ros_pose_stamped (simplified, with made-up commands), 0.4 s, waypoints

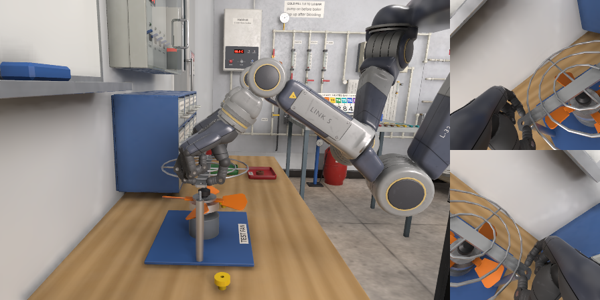R 573 -112 163, 0 0 -100, 100 1 0, 9, tips 18 30 107, 18 62 108, 6 45 63, -10 43 56, -22 42 51. L 571 120 163, 0 -1 -100, -100 -1 0, 9, tips 17 -30 107, 18 -62 108, 6 -45 63, -10 -43 56, -22 -42 51. Base. Camera 521 693 359, 1 -98 -21, -100 -1 2
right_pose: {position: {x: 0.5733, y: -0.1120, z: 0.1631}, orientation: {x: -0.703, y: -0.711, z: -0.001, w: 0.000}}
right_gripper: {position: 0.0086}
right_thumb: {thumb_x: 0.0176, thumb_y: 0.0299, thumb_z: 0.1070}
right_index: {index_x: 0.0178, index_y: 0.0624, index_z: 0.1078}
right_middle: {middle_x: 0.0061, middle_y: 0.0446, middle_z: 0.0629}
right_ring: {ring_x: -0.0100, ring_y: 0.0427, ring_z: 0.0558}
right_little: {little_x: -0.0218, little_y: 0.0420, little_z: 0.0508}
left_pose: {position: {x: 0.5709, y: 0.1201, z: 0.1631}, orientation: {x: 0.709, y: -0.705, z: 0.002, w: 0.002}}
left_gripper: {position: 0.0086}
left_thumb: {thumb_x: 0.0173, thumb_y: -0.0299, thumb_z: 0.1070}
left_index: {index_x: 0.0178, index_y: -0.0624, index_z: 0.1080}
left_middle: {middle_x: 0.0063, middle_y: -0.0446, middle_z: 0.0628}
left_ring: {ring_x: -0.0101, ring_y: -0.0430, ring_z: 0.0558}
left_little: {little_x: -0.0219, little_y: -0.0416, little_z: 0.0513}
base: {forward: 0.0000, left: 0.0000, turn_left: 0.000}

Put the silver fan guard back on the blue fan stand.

right_pose: {position: {x: 0.5733, y: -0.1128, z: 0.1583}, orientation: {x: -0.703, y: -0.711, z: 0.002, w: 0.003}}
right_gripper: {position: 0.0000}
right_thumb: {thumb_x: 0.0181, thumb_y: 0.0400, thumb_z: 0.1016}
right_index: {index_x: 0.0199, index_y: 0.0513, index_z: 0.1016}
right_middle: {middle_x: 0.0061, middle_y: 0.0446, middle_z: 0.0628}
right_ring: {ring_x: -0.0102, ring_y: 0.0429, ring_z: 0.0557}
right_little: {little_x: -0.0214, little_y: 0.0420, little_z: 0.0507}
left_pose: {position: {x: 0.5718, y: 0.1199, z: 0.1584}, orientation: {x: 0.704, y: -0.710, z: 0.001, w: 0.000}}
left_gripper: {position: 0.0000}
left_thumb: {thumb_x: 0.0182, thumb_y: -0.0408, thumb_z: 0.1010}
left_index: {index_x: 0.0198, index_y: -0.0516, index_z: 0.1023}
left_ring: {ring_x: -0.0102, ring_y: -0.0433, ring_z: 0.0556}
left_little: {little_x: -0.0212, little_y: -0.0407, little_z: 0.0521}
base: {forward: -0.0004, left: -0.0008, turn_left: -0.001}
